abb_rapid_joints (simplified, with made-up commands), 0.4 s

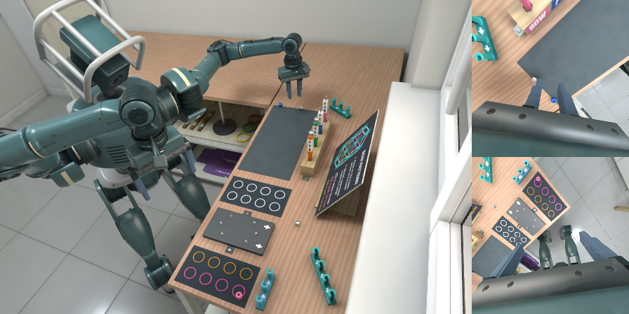R joints 133 13 -101 79 -49 98 -115, 416 -17 1100, 0 0 -100, 0 -100 0, 110. L joints 98 130 -86 99 91 -97 -54, 125 642 870, 8 -4 -100, -40 -92 0, 30. Torso joints 272. Base. Camera 955 -133 1638, -63 35 -69, 59 80 -13
T_ROB_R: MoveAbsJ [132.8,12.8,-100.7,78.8,-49.1,98.0,-115.0], v10, fine, tool0;
T_ROB_R: g_MoveTo 110.0;
T_ROB_L: MoveAbsJ [97.7,130.2,-86.2,99.1,91.0,-97.5,-54.3], v10, fine, tool0;
T_ROB_L: g_MoveTo 29.8;
Set_torso [272.4];
Set_base [0.0,0.0,0.0];

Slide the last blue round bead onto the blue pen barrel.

T_ROB_R: MoveAbsJ [132.8,12.8,-100.7,78.9,-49.1,98.0,-115.0], v10, fine, tool0;
T_ROB_L: MoveAbsJ [98.8,138.5,-91.2,96.5,91.2,-95.6,-90.9], v200, fine, tool0;
Set_base [-0.1,0.0,0.0];
